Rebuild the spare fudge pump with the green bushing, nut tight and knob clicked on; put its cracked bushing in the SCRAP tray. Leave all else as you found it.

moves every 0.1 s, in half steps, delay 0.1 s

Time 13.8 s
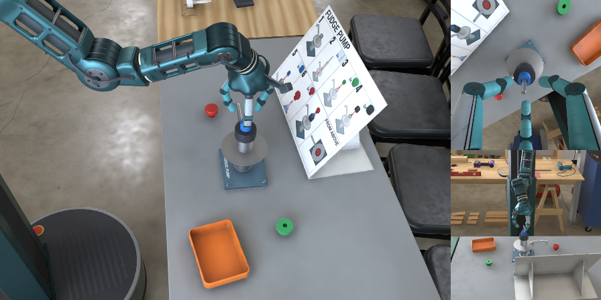C550 R515699443500600500415500448052t500466652i530517652m471517652e435656437

R500532500
hold
R500502500
hold
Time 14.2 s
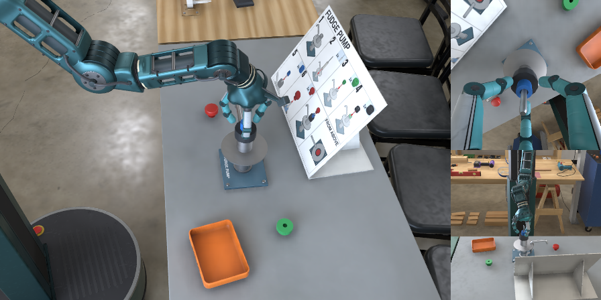C550 R515705443500600500415500448052t500466652i530517652m471517652e435657437

R500500500t500502500i498499500m502499500
Rt500508500i493496500m507496500
Rt500512500i490494500m510494500
R500500500500498500500t500512500i490494500m510494500
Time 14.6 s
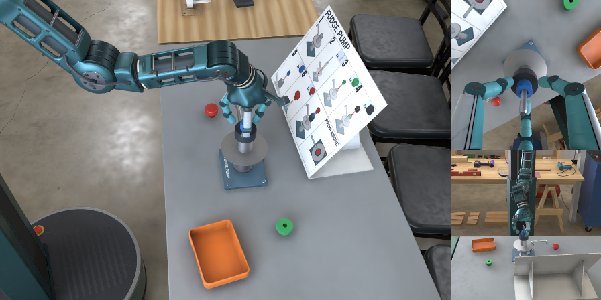C550 R515705443500600500415501448047t500468652i527516652m473516652e435657437

Rt500511500i490494500m510494500
Rt500503498i496498498m505497498
Rt500512493i486492491m514492491
R497500499500502500500t500523486i473485480m526485480
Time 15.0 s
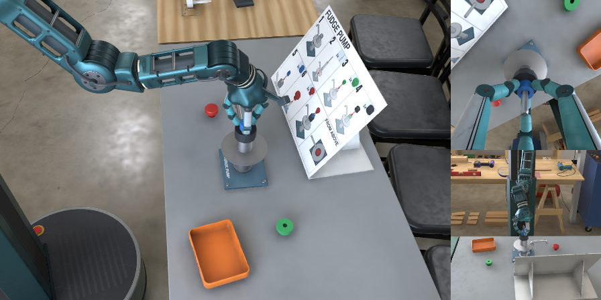C550 R515705443501600500415501447024t500479653i518510653m483510653e435657437

R499494498t500529482i467481473m532481473
R500474500t500525485i471483479m528484479
R499448498t500528483i469482476m530482476
R497426499t500523488i474485482m525485482
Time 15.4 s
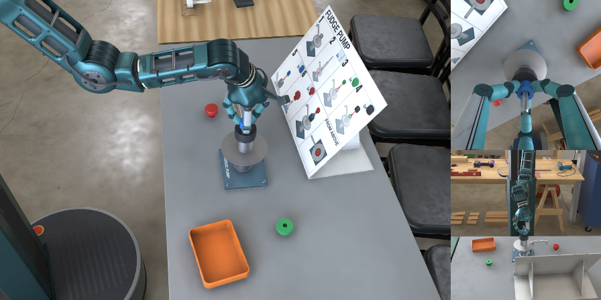C550 R515703443501600500415501448020t500480651i516509650m485509650e435657437

R498418501t500519490i478487486m521488486
R494428506
R488446518499496503500i478487486
R475488538499490503500t500520489i477486484m523486484
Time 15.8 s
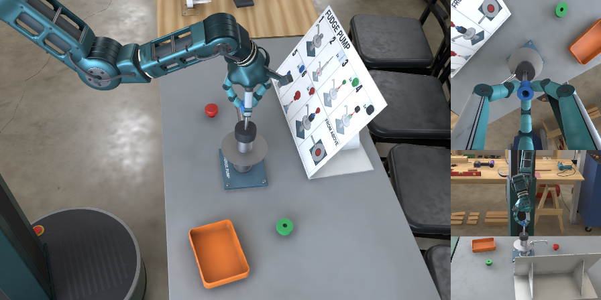C550 R515688444501600500415501448021t500480651i516509650m485509650e438654437

R462528556500486500500t500519490i478487486m521487486
R452556569500482500500t500520489i477486484m523486484
R448562574500480500500t500519490i478486486m521487486
R446566575501480502500i478486486
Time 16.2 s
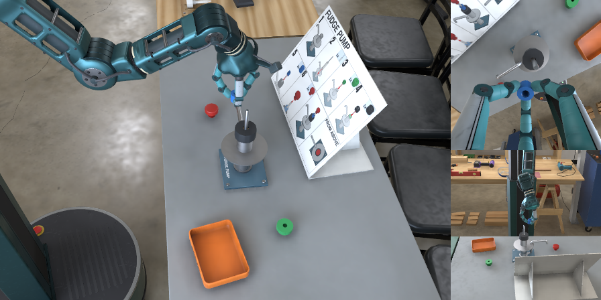C550 R508691454501600500420500440021t500480651i516509650m485509650e432659442

R448566574500482500500i478486486
R448566574500482500500
R448566574500482500500
R448566574501480502500i478486485
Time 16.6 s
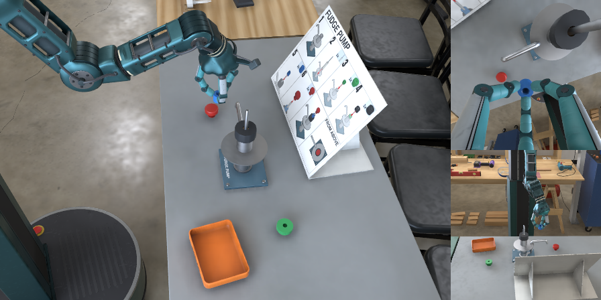C550 R497705470500600499429500430021t500480651i516509650m485509650e422665447

R448566574502480499500i478486485
R448564574502482499500i478486485
R447564572500482500500t500520489i477485484m523486485
R447564572500482500500t500523487i473483480m526484481
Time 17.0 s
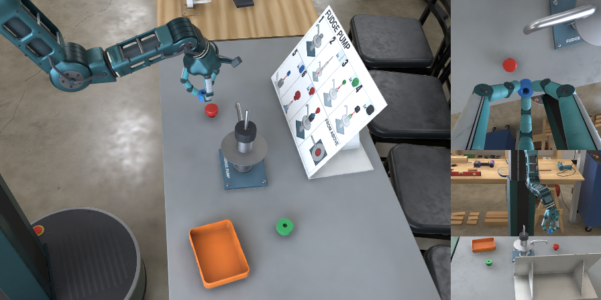C550 R485720487500600500440500420021t500480651i516509650m485509650e412669452

R450566573502480499500t500526485i470481477m529482478
R452568569503482501500t500527484i469480475m530482476
R458568560503484501500i469480475m530482476
R473568536i469480475m530482476
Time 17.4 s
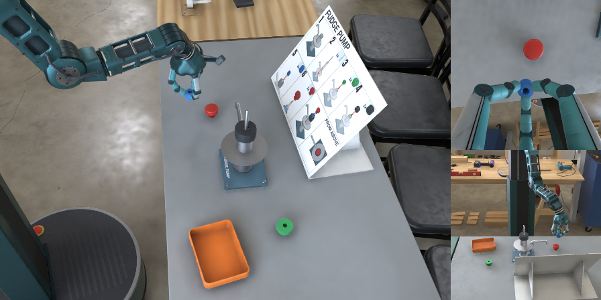C550 R476732500500600500450500413020t500481650i516509650m485509650e409670455

R490564514i469480475m530482476
R498550501500500500500i469480475m530482476
R500534500i469480475m530482476
R500518500i469480475m530482476
